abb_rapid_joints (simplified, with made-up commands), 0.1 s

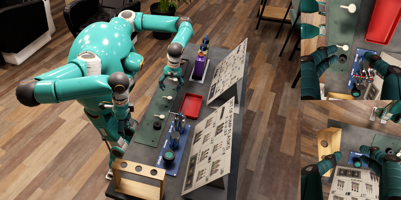R joints 99 121 -78 126 -67 94 102, 269 -434 1092, 0 -1 -100, -26 97 0, 36, tips 0 -27 145, 12 26 147, -12 26 147. L joints 96 31 -68 103 -85 95 99, 362 -26 998, -4 0 -100, 99 13 -4, 54, tips 0 36 145, 12 -35 147, -12 -35 147. Torso joints 482. Base. Camera 572 -1028 1866, -22 69 -69, 95 31 0
T_ROB_R: MoveAbsJ [99.2,121.1,-77.8,125.6,-67.1,93.9,101.7], v10, fine, tool0;
T_ROB_R: g_MoveTo 36.2;
T_ROB_R: Set_thumb [0.0,-27.5,145.5];
T_ROB_R: Set_index [11.5,25.7,146.5];
T_ROB_R: Set_middle [-11.5,25.9,146.7];
T_ROB_L: MoveAbsJ [95.8,30.8,-67.7,102.8,-85.0,94.7,99.2], v10, fine, tool0;
T_ROB_L: g_MoveTo 54.1;
T_ROB_L: Set_thumb [0.0,36.1,145.2];
T_ROB_L: Set_index [11.5,-35.3,146.8];
T_ROB_L: Set_middle [-11.5,-34.9,146.5];
Set_torso [482.2];
Set_base [0.0,0.0,0.0];

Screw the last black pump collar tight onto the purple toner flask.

T_ROB_R: MoveAbsJ [99.2,121.1,-77.9,125.6,-67.0,93.9,101.7], v10, fine, tool0;
T_ROB_R: g_MoveTo 35.9;
T_ROB_R: Set_thumb [0.0,-27.3,145.5];
T_ROB_R: Set_index [11.5,25.8,146.5];
T_ROB_R: Set_middle [-11.5,26.1,146.6];
T_ROB_L: MoveAbsJ [97.7,23.1,-69.5,98.1,-87.0,92.3,118.7], v400, fine, tool0;
T_ROB_L: g_MoveTo 54.3;
T_ROB_L: Set_thumb [0.0,35.5,146.0];
T_ROB_L: Set_index [11.5,-35.7,147.0];
T_ROB_L: Set_middle [-11.5,-35.2,146.6];
Set_base [-0.1,-0.1,0.0];
